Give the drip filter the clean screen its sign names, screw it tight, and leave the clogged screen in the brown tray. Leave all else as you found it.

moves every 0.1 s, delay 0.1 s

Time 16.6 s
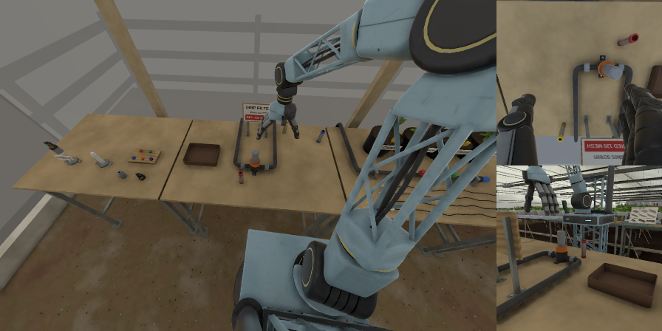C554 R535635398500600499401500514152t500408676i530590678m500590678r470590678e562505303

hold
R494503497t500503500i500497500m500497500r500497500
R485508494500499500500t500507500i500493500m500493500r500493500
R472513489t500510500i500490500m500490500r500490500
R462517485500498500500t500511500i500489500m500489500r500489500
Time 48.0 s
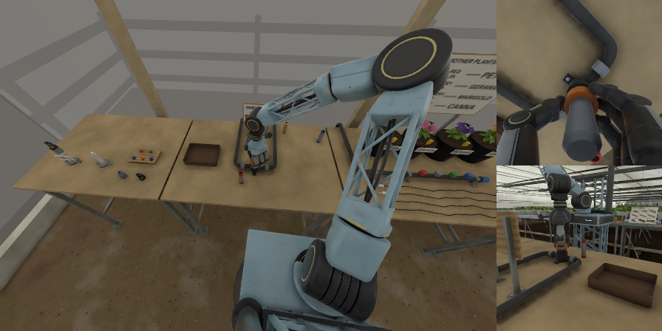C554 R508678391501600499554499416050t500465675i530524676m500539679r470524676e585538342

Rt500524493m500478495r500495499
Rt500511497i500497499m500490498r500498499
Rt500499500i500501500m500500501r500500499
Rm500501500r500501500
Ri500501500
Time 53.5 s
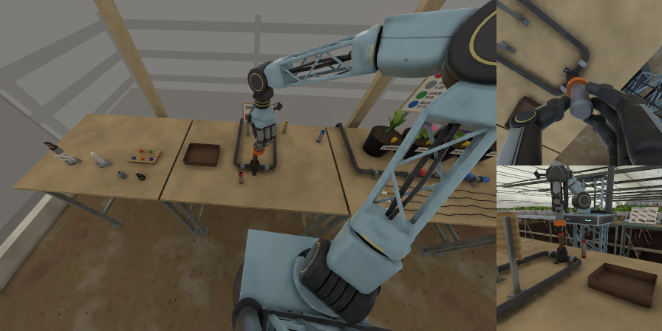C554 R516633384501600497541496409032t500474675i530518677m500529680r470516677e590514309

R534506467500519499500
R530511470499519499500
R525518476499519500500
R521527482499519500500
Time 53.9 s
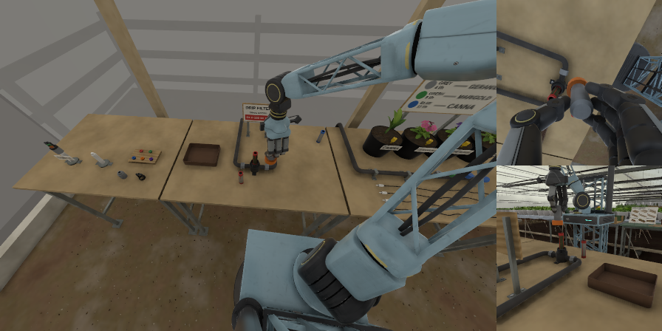C554 R529637371501600497514497401032t500474675i530518677m500529680r470516677e588507294

R516534486499519500500
R508543491500519500500m500485496
R504549496500519500500
R502551498500518500500
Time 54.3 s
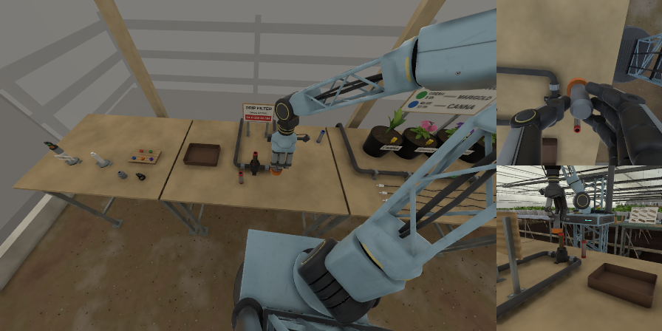C554 R534653365500600496486496401032t500474675i530518677m500529680r470516677e586509299

R501549499500517500500
R500539500500513500500
R499526500501509499500
R500513500501505499500
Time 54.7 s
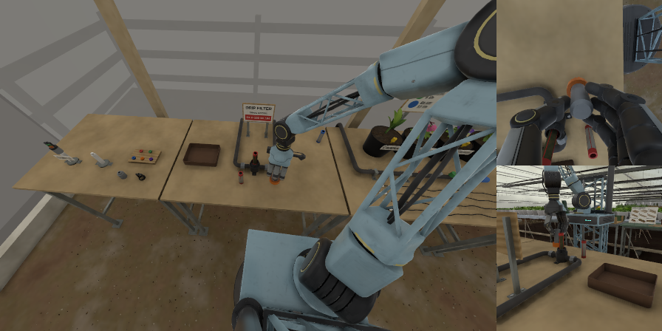C554 R534671365499600495465495406032t500474676i530518677m500529680r470516677e585514312

hold
hold
hold
hold
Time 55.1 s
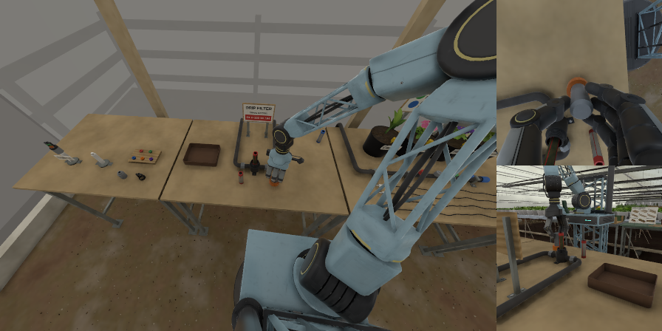C554 R534673365499600496462496407032t500474676i530518677m500529680r470516677e584514313

R500503500499500501500
R500506500497500501500
R501507500496500501500
R500507500496500501500
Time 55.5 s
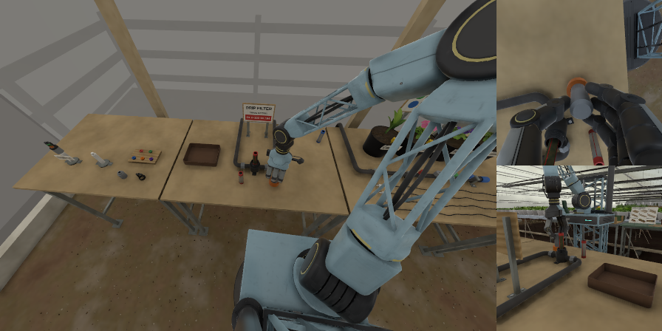C554 R534675365498600494462493408032t500474676i530518677m500529680r470516677e586517316

R500507499
R500507499
R500506500
R500506500
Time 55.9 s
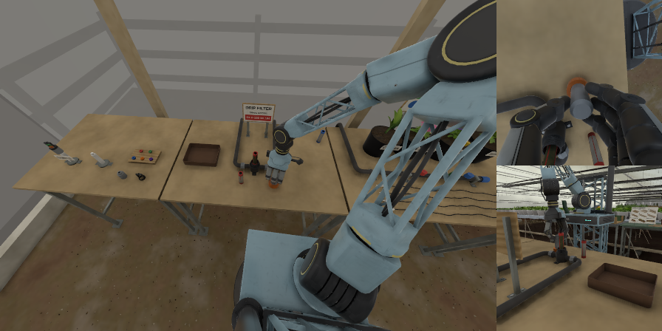C554 R534678365498600491462490408032t500474676i530518677m500529680r470516677e588519319

R500504500
hold
R500500499
hold
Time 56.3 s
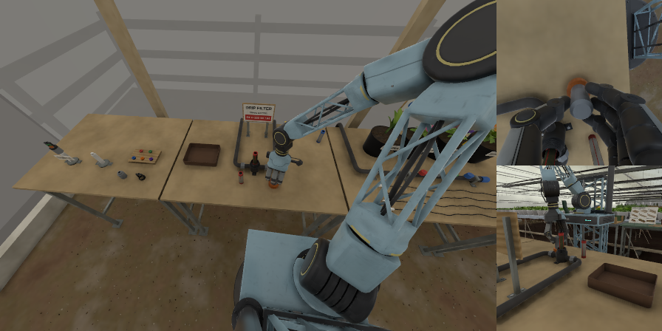C554 R534679365498600491462491408032t500474676i530518677m500529680r470516677e587520320

Rt500506499m500488497
Rt500502500m500496499
Rt500499500m500501500
Ri500501500r500501500
